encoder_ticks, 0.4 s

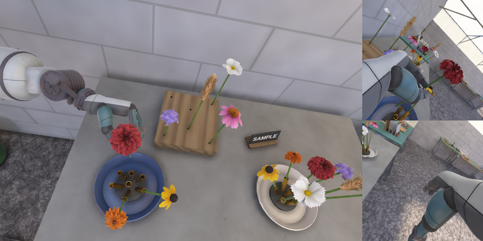R joints 99 21 -68 105 54 -103 71, 690 68 1271, 0 0 -100, 100 0 0, 119, tips 21 -14 152, 30 130 154, 6 130 155. L joints -9 49 26 106 94 -23 40, 615 559 1072, 64 -73 -24, -75 -66 -2, 2, tips 21 -44 153, 30 -65 155, 5 -66 155. Torso joints 539. Base. Camera 744 377 1567, -5 53 -85, 94 31 14
3177,2293,1280,3238,2659,881,2858,119,21,-14,152,30,130,154,6,130,155,1947,2611,2348,3249,3115,1782,2504,2,21,-44,153,30,-65,155,5,-66,155,539,0,0,2048

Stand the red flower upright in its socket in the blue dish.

3176,2293,1280,3238,2659,882,2859,119,21,-14,152,30,130,154,6,130,155,1976,2621,2267,3279,3054,1801,2545,0,22,-49,152,29,-62,154,6,-64,154,539,0,0,2048
